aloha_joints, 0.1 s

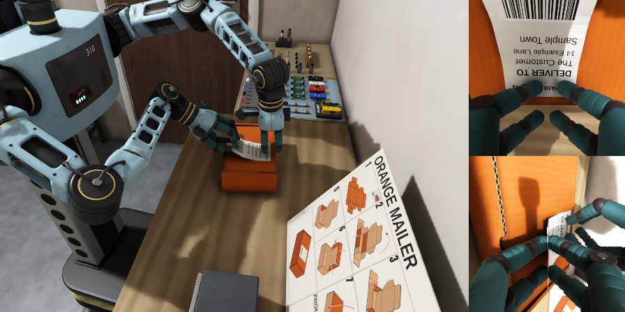R joints 63 15 -83 113 13 -90 78, 490 59 100, 78 16 -60, 59 13 80, 0, tips 18 -4 130, 19 7 130, -19 7 130, -19 -4 130. L joints 109 8 -128 60 -59 69 144, 594 85 87, 8 2 -100, -21 98 1, 13, tips 18 18 129, 19 -12 128, -19 -10 128, -19 11 128. Torso joints 646. Base. Camera 675 -581 634, -21 72 -66, 96 27 0
[1.904, 0.132, -2.234, 1.052, -1.027, 1.204, 2.509, 0.12, 0.018, 0.018, 0.129, 0.019, -0.012, 0.128, -0.019, -0.010, 0.128, -0.019, 0.011, 0.128, 1.105, 0.267, -1.451, 1.978, 0.234, -1.568, 1.361, 0.00, 0.018, -0.004, 0.130, 0.019, 0.007, 0.130, -0.019, 0.007, 0.130, -0.019, -0.004, 0.130, 0.646, 0.000, 0.000, 0.000]

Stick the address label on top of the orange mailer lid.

[1.894, 0.132, -2.239, 1.057, -1.033, 1.180, 2.517, 0.14, 0.018, 0.018, 0.131, 0.019, -0.016, 0.130, -0.019, -0.015, 0.130, -0.019, 0.016, 0.130, 1.106, 0.270, -1.447, 1.987, 0.239, -1.573, 1.359, 0.00, 0.018, -0.006, 0.130, 0.019, 0.009, 0.130, -0.019, 0.009, 0.130, -0.019, -0.006, 0.130, 0.645, 0.000, 0.000, 0.000]
